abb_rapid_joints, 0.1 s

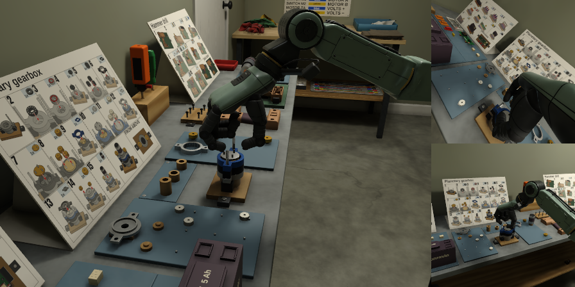R joints 8 1 114 4 -77 -4, 573 -32 95, 2 2 -100, 100 -4 2, 17, tips 22 31 129, 23 81 131, 8 53 90, -13 49 79. Torso joints 766. Camera 753 659 437, -19 -89 -42, -98 21 0
MoveAbsJ [7.7,0.5,113.9,4.2,-76.5,-4.5], vmax, fine, tool0;
g_MoveTo 16.6;
Set_thumb [22.1,30.9,128.6];
Set_index [23.2,80.8,130.8];
Set_middle [8.0,52.5,89.7];
Set_ring [-13.4,48.8,79.2];
Set_torso [765.9];

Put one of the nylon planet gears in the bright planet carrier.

MoveAbsJ [-0.7,-1.2,112.5,-3.7,-72.2,6.2], vmax, fine, tool0;
g_MoveTo 13.4;
Set_thumb [22.1,32.9,128.6];
Set_index [23.6,77.8,130.8];
Set_middle [8.0,52.6,89.6];
Set_ring [-13.4,48.8,78.9];
